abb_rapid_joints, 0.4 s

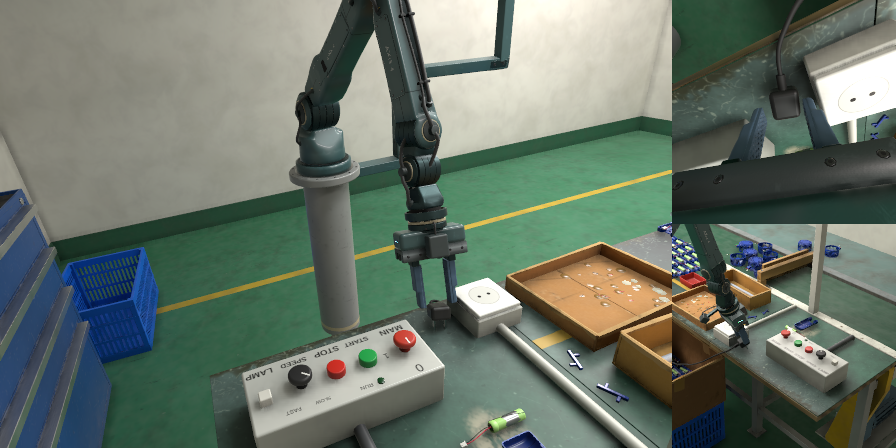R joints -9 44 123 6 -6 19, 449 38 54, 34 -6 -94, 18 98 1, 43. Camera 941 -285 490, -86 27 -44, 35 93 -9
MoveAbsJ [-8.8,43.6,122.5,6.4,-5.6,19.0], vmax, fine, tool0;
g_MoveTo 42.8;

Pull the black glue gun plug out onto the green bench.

MoveAbsJ [-8.7,46.8,121.2,6.4,-7.4,19.0], vmax, fine, tool0;
